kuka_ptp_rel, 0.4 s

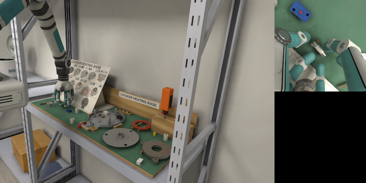R joints -32 47 102 0 32 -58, 511 278 41, 0 0 -100, 1 100 0, 60, tips 0 -41 147, 17 -6 146, 24 33 147, -19 26 147, -17 -6 147. Torso joints 839. Base. Camera -56 -703 451, 77 58 -28, 62 -78 6

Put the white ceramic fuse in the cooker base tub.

PTP_REL {A1 0.00, A2 1.40, A3 -0.40, A4 0.00, A5 -1.01, A6 0.00}
GRIP(60.6)
